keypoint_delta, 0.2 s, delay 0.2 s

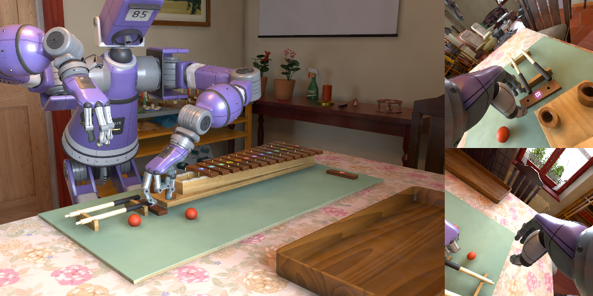R -274 205 965, 0 100 0, 67 0 -74, 36, tips 15 21 125, 23 73 126, 6 73 125, -10 40 66. L -160 393 1112, 0 100 0, 76 0 65, 33, tips 15 -23 124, 24 -70 125, 7 -71 125, -10 -40 66. Base. Camera 448, 0 23 97, 100 0 0

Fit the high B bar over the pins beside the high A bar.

R500500500497500504503500497t500500500i500500500m500500500r500500500 L500512500497500497503500503t500500500i499500500m500500500r500500500 B500500500
